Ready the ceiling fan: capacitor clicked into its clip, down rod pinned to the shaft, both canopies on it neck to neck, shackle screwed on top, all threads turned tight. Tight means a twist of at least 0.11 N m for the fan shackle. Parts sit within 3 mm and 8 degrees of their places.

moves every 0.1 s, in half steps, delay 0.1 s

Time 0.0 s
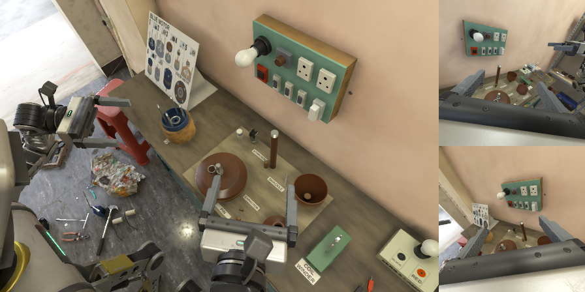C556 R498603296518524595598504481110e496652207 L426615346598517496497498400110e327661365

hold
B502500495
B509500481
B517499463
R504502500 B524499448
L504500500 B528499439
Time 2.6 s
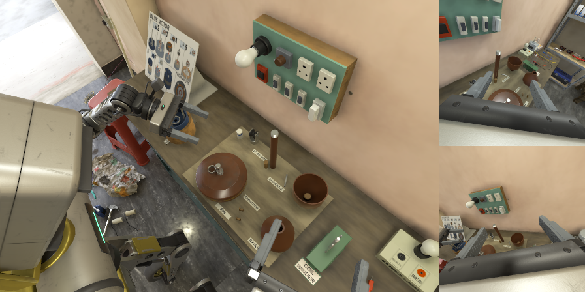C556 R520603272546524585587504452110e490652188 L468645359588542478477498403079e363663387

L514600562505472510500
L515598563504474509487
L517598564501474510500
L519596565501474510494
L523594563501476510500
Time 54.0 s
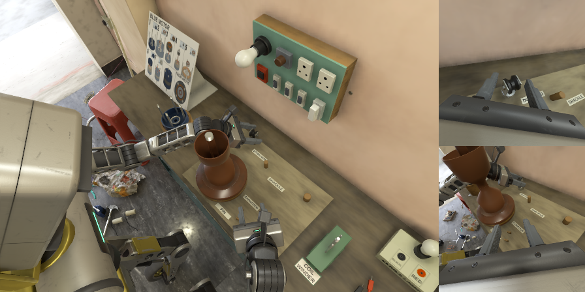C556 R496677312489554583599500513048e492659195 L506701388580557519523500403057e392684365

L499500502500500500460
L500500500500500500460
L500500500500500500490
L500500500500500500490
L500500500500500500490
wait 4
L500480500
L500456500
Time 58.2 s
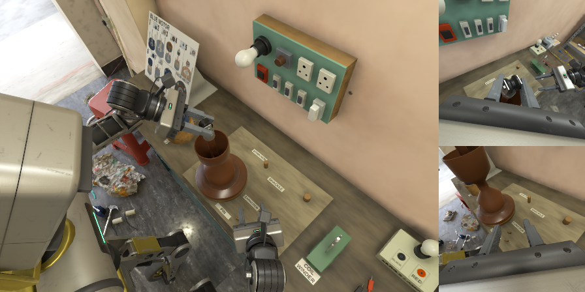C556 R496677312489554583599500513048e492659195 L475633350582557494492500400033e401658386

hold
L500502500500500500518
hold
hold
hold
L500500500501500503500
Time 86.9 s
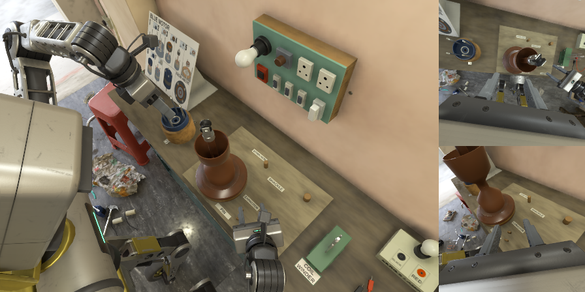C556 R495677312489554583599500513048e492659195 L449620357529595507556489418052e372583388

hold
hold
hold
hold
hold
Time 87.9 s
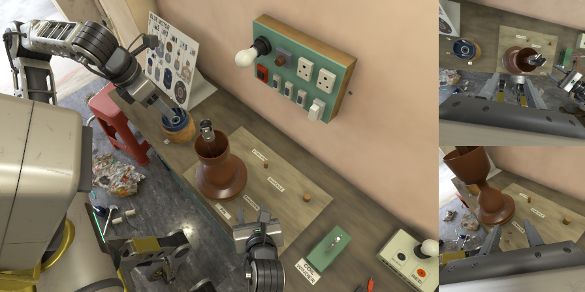C556 R495677312489554583599500513048e492659195 L449620357529596507556489418052e372583388

done
